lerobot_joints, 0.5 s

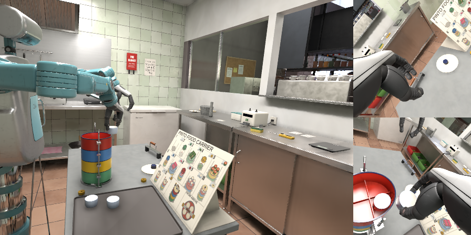R joints 95 56 -94 121 77 -50 37, 440 -133 1065, -11 16 -98, 81 59 1, 27, tips 15 17 124, 15 74 125, 6 45 63. L joints 99 38 -88 101 66 -69 51, 548 121 1117, 0 0 -100, -96 29 0, 34, tips 15 -22 124, 21 -71 125, 4 -71 125. Torso joints 368. Base. Camera 273 -1104 1279, 45 88 -16, 89 -45 6
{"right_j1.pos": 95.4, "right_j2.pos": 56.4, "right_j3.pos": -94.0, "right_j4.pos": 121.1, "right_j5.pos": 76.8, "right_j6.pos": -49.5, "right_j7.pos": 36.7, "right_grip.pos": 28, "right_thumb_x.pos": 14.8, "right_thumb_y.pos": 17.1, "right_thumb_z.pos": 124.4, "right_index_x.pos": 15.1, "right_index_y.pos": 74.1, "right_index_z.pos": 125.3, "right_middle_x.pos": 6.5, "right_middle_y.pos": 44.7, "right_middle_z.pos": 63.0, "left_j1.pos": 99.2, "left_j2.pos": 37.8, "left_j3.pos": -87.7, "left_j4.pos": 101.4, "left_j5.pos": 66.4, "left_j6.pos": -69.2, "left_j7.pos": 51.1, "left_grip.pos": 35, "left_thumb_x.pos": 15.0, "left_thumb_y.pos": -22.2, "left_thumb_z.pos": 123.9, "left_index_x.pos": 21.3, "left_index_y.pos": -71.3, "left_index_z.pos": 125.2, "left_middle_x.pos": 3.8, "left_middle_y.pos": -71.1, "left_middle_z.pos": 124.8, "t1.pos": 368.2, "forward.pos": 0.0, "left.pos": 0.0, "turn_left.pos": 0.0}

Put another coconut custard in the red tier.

{"right_j1.pos": 98.8, "right_j2.pos": 45.9, "right_j3.pos": -90.0, "right_j4.pos": 132.8, "right_j5.pos": 72.6, "right_j6.pos": -57.3, "right_j7.pos": 54.1, "right_grip.pos": 13, "right_thumb_x.pos": 15.4, "right_thumb_y.pos": 28.0, "right_thumb_z.pos": 122.2, "right_index_x.pos": 16.2, "right_index_y.pos": 63.5, "right_index_z.pos": 123.5, "right_middle_x.pos": 6.5, "right_middle_y.pos": 44.7, "right_middle_z.pos": 63.0, "left_j1.pos": 99.2, "left_j2.pos": 37.8, "left_j3.pos": -87.7, "left_j4.pos": 101.4, "left_j5.pos": 66.5, "left_j6.pos": -69.3, "left_j7.pos": 51.1, "left_grip.pos": 36, "left_thumb_x.pos": 15.1, "left_thumb_y.pos": -21.9, "left_thumb_z.pos": 124.0, "left_index_x.pos": 21.2, "left_index_y.pos": -71.6, "left_index_z.pos": 125.3, "left_middle_x.pos": 3.8, "left_middle_y.pos": -71.3, "left_middle_z.pos": 124.9, "t1.pos": 368.1, "forward.pos": -0.2, "left.pos": -0.1, "turn_left.pos": 0.0}
